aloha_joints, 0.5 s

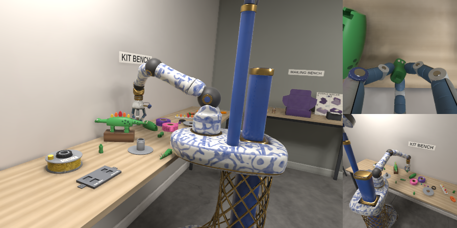R joints 7 63 -49 73 47 64 -106, 540 -315 74, 0 -1 -100, 70 72 -1, 18, tips 0 -19 146, 15 8 146, -14 8 146. Torso joints 589. Base. Camera 30 1058 434, 19 -96 -20, -98 -21 6
[0.122, 1.092, -0.849, 1.282, 0.825, 1.117, -1.844, 0.13, 0.000, -0.019, 0.146, 0.015, 0.008, 0.146, -0.014, 0.008, 0.146, 0.589, 0.000, 0.000, 0.000]

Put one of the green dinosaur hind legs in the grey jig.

[-0.171, 0.751, -0.934, 1.676, 0.673, 1.059, -2.023, 0.03, 0.000, -0.004, 0.139, -0.004, -0.002, 0.135, 0.005, -0.004, 0.134, 0.589, 0.000, 0.000, 0.000]
